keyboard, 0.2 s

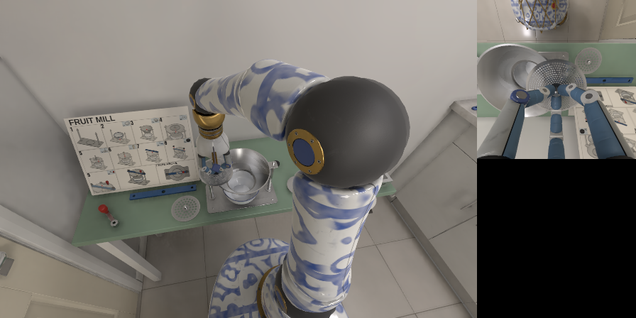R -70 510 392, -1 100 0, -94 -1 34, 6, tips 0 -11 146, 9 5 147, -10 5 146. Base. Head -11 50. Camera 1548, 0 77 64, 100 0 0

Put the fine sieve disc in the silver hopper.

> d40 f19 w18 z9
